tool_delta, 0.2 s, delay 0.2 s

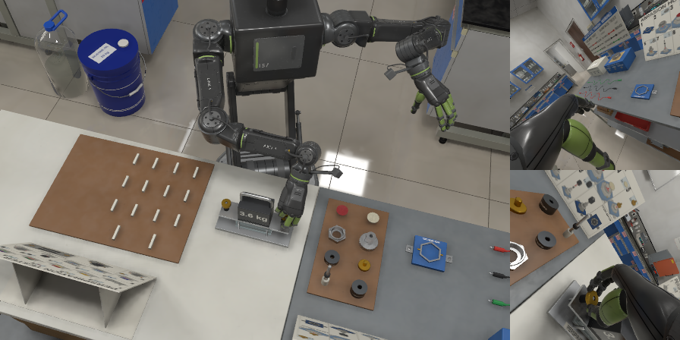R 122 1409 777, -27 96 4, -11 0 -99, 19, tips 13 30 124, 27 62 125, 5 66 125, -10 43 56, -22 42 51. L 551 1240 1029, 16 97 -20, -60 26 76, 96, tips 15 12 123, 21 -106 124, 4 -106 125, -13 -107 122, -28 -104 102. Base. Camera 1510, 1 83 56, 100 -2 0

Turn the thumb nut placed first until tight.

R502499500500500501508t500495500i501504500m500505500r500500500l500500500 L500500500 B500500500
